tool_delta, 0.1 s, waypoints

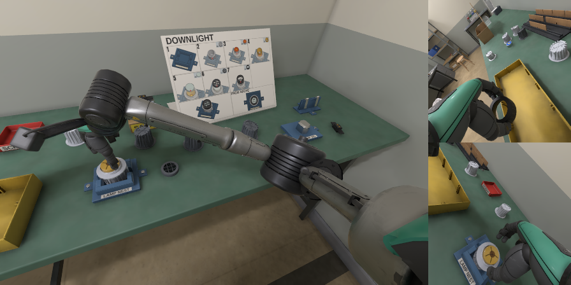R -237 340 303, -2 100 2, -75 -3 66, 60, tips 15 9 125, 24 84 125, 6 85 126, -10 40 66, -22 39 59. L -470 284 159, 0 100 0, 92 0 40, 50, tips 14 -13 124, 24 -78 125, 6 -79 125, -10 -43 56, -22 -42 51. Base. Camera 1286, 3 68 73, 100 -5 0

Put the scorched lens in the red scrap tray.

R499499515500500501501t500500500i500500500m500500500r500500500l500499500 L500500500500500500486t504465491i498516497m500517495r501501501l501501501 B500500500
